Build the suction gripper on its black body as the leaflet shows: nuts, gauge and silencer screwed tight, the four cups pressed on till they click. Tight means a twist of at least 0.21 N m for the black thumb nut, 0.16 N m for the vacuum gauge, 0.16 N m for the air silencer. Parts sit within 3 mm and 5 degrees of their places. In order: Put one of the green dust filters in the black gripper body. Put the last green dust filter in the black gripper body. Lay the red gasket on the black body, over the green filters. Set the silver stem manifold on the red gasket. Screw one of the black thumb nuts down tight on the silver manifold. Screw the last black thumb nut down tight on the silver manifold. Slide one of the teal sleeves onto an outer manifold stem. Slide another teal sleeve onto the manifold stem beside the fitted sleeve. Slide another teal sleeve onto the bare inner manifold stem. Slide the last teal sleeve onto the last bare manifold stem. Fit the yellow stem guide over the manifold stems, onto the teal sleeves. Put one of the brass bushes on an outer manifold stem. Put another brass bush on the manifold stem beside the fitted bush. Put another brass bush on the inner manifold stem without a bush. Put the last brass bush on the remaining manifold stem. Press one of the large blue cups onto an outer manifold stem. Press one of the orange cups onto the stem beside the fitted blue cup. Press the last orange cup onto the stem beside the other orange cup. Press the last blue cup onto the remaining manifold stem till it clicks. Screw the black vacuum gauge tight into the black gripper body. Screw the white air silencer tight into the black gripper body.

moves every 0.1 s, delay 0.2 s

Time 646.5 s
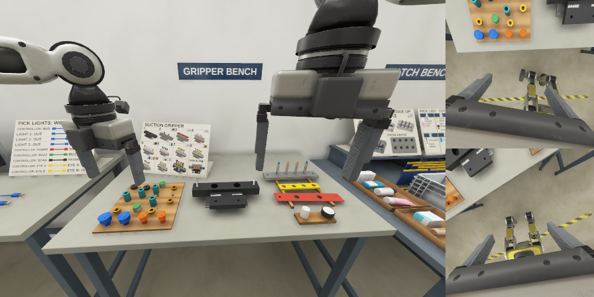C523 R527527298500600500598500479110e588484260 L440546320500600500598500479110e390493268 E512523

hold
B504500502
B513500508
B526500516
B539501524
B549502530
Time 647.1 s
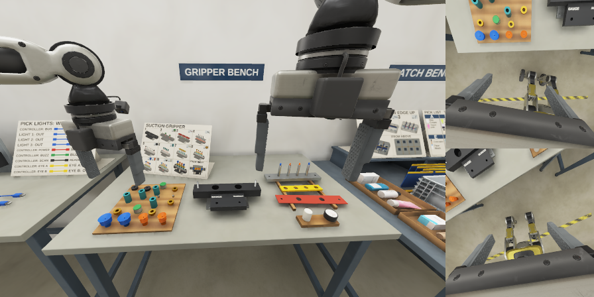C523 R527527298500600500598500479110e588484261 L440546320500600500598500479110e390493269 E512523

L499501501 B557502535
R499500501 B562502538
B564502539
B562502538
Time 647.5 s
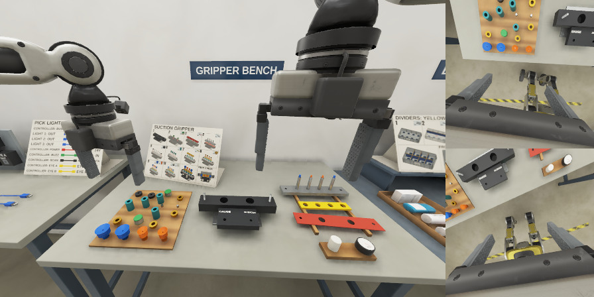C523 R527527298500600500598500479110e587484256 L440546320500600500598500479110e389493267 E512523

B558502536
B551502532
B542501526
B531500519
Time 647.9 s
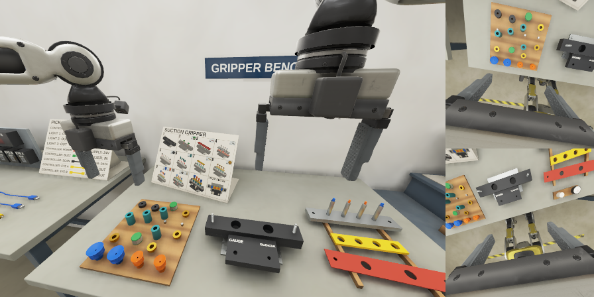C523 R527527298500600500598500479110e587484260 L440546320500600500598500479110e389493268 E512523

B519500512
L501499499
R500500498
hold
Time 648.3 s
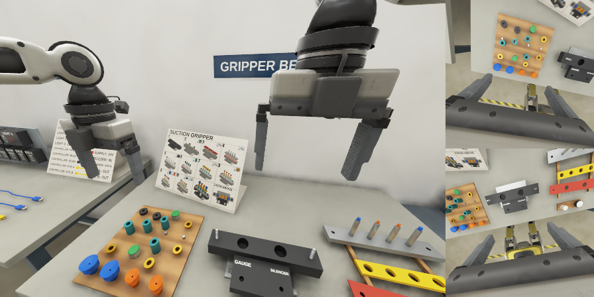C523 R527527298500600500598500479110e587484260 L440546320500600500598500479110e390493268 E512523

hold
hold
hold
hold
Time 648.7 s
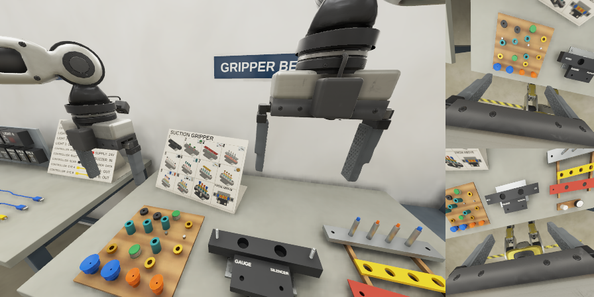C523 R527527298500600500598500479110e588484260 L440546320500600500598500479110e390493268 E512523

E498504
E487524
E471555
E456584
E449597
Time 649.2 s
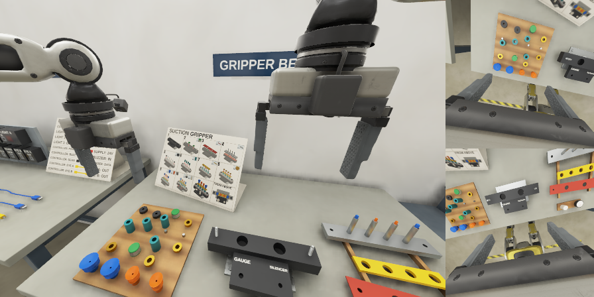C526 R525526299500600500598500481110e587483263 L437545319500600500598500482110e389492266 E511526

E453587
E468559
hold
hold
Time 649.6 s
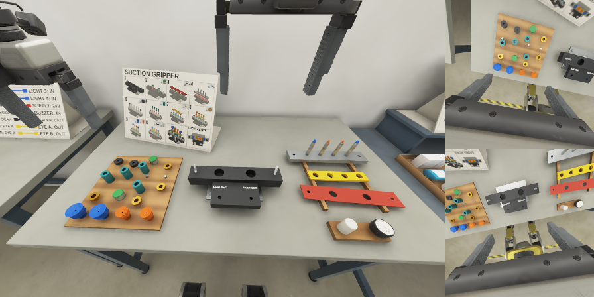C548 R511519308500600500600500502110e578476284 L420537309500600500600500502110e383485247 E499548

hold
hold
hold
hold
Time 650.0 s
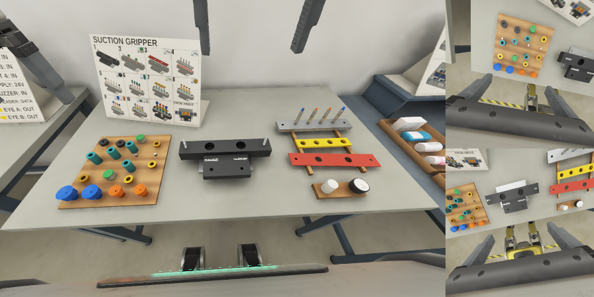C552 R508518309500600500600500505110e576475288 L418536307500600500600500506110e383483244 E497552

hold
L499500500
L497500500500499500500
L494500499501498499500
L491500499501496499500e497503492
L488500498502495499500e497503490
L486500497502494498500e495505488
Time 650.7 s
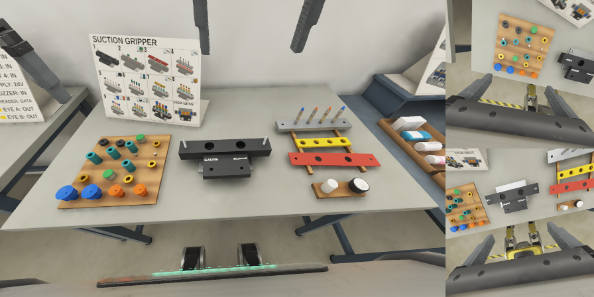C552 R508518309500600500600500505110e576475288 L415536307501600501600499509110e382485242 E497552

L483501496502493497500e493508487
L481503496502493497500e492511486
L480504496502492497500e492513485
L479506495502492496500e492515484
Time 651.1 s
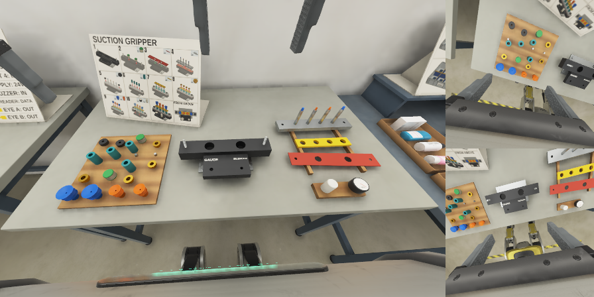C552 R508518309500600500600500505110e576475288 L408537305505600504598495518110e379488236 E497552

L480508494502492495500e491517484
L481511495502492494500e491520485
L483514496501492494500e491522487
L485516496501493493500e491525490
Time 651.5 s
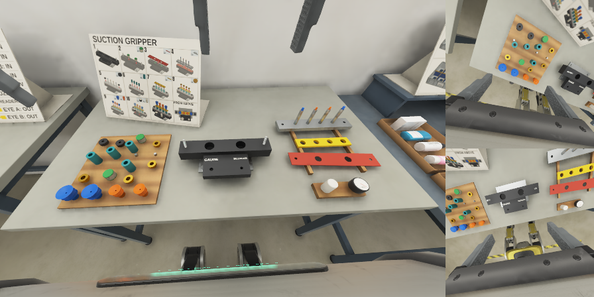C552 R508518309500600500600500505110e576475288 L400540303512599509594486530110e375496229 E497552

L489518497501494493500e491527492
L493520499500495492500e492527496
L497522502500496492500e493528500
L502523505500498493500e494528505
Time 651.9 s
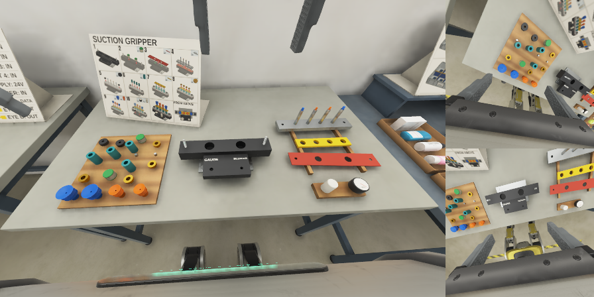C552 R508518309500600500600500505110e576475288 L395548302522597511589475538110e371508226 E497552

L506523507499500493500e494529507
L510522509499501494500e495527512
L515520511499503495500e496524516
L519519513499505496500
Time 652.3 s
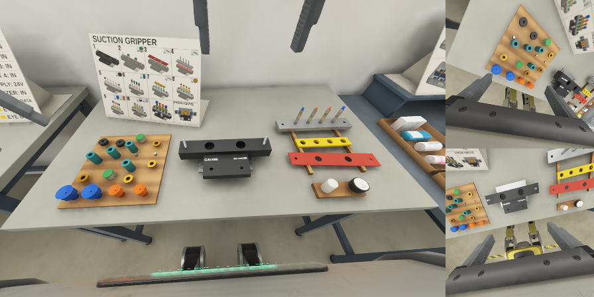C552 R508518309500600500600500505110e576475288 L397558305532594511585466540110e369520229 E497552

L520518514499505497500
Re501500500 L522515515499506498500e501514524
L522512515499507500500e501508527
L524510517499509502500e502504530
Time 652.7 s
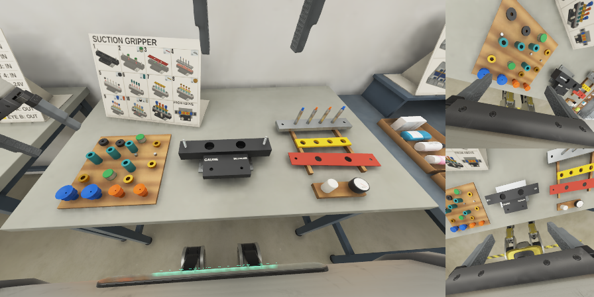C552 R508518309500600500600500505110e576475288 L405566310538592506586463534110e369528237 E497552

L523509516499508504500e504501530
L520506513500508505500e505498527
L518504512500508506500e505494525
Re500500500 L514502512500507507500e506490524
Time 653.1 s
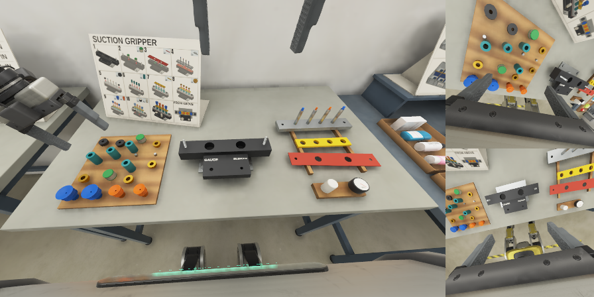C552 R508518309500600500600500505110e576475288 L415569317533594501592467523110e370529250 E497552

Re500501499 L512500511500506508500e507488522
L509499510501506508500e507487518
L506498509501505509500e507485516
L504498508501504509500e507487515
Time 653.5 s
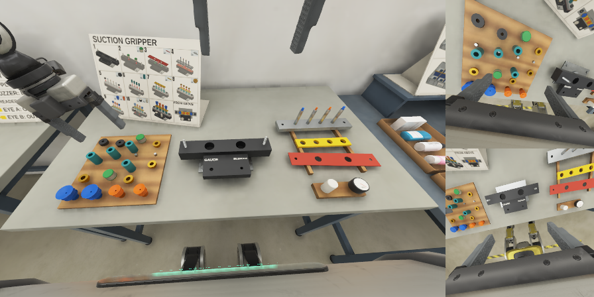C552 R508518309500600500600500505110e576475288 L420570322522598498597478513110e373524260 E497552

L502497508501504508500e507486513
L500497507501503508500e506486510
L499497506501502507500e505487507
L499497504501502506500e505488506
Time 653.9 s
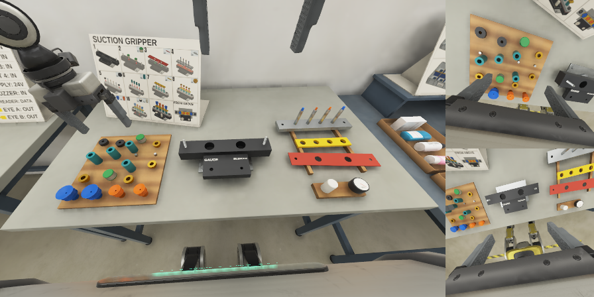C552 R508518309500600500600500505110e576475288 L421569325509600499599491508110e376518266 E497552

L498496504501502505500e504492505
L498497503501501504500e503493503
L499498502501500503500
hold
